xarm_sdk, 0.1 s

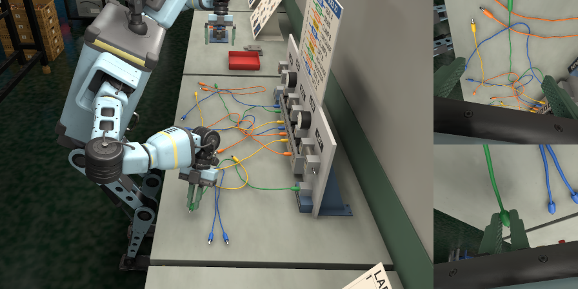R 332 -518 55, -17 -46 -87, 94 -34 0, 12. L 414 328 240, -1 -35 -94, 100 -2 -1, 110. Base. Camera 387 -1339 912, 1 80 -60, 100 0 2
right.set_servo_cartesian([331.5, -518.1, 54.7, 179.8, 29.5, 70.0])
right.set_gripper_position(96)
left.set_servo_cartesian([413.5, 328.3, 240.0, -179.5, 20.5, 89.0])
left.set_gripper_position(850)
base.move(0.0, 0.0, 0.0)

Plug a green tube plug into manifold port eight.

right.set_servo_cartesian([364.5, -487.2, 71.7, 179.8, 29.5, 83.5])
right.set_gripper_position(0)
left.set_servo_cartesian([413.9, 328.3, 239.8, -179.5, 20.5, 89.0])
